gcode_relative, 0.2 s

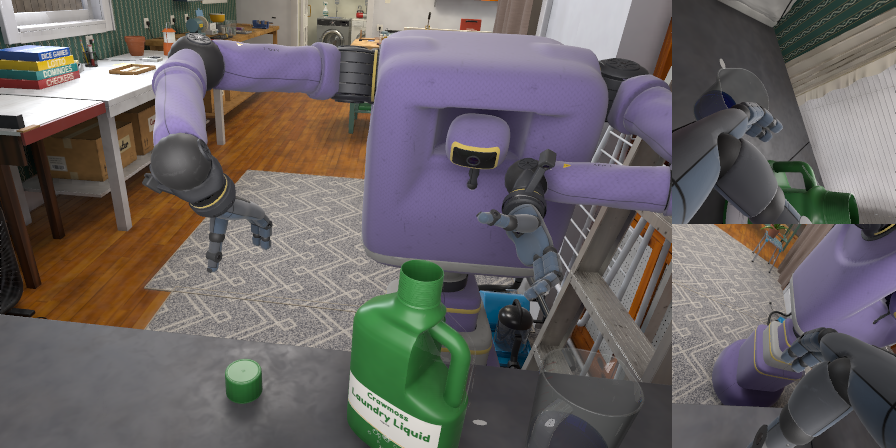R 434 -393 204, 0 1 -100, -86 51 0, 83, tips 17 -11 104, 26 92 107, 7 92 107. L 476 3 264, 71 -71 0, -58 -58 58, 83, tips 17 20 99, 26 -101 101, 7 -101 101. Camera 1070 -185 579, -89 -8 -44, -11 99 4

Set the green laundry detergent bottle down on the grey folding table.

M2
